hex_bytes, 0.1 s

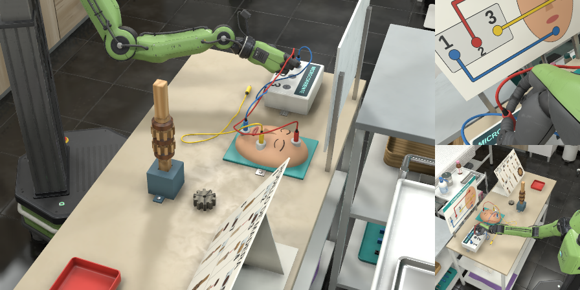R 228 1041 1631, 76 49 43, 51 -4 -86, 2, tips 17 35 107, 19 58 108, 7 45 62, -10 43 56. Base. Camera 1155, 0 64 77, 100 0 0

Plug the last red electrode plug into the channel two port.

7D77EE82F80D7F380BFFF8037E58067FB80A8118008008008007FF7F3800800800
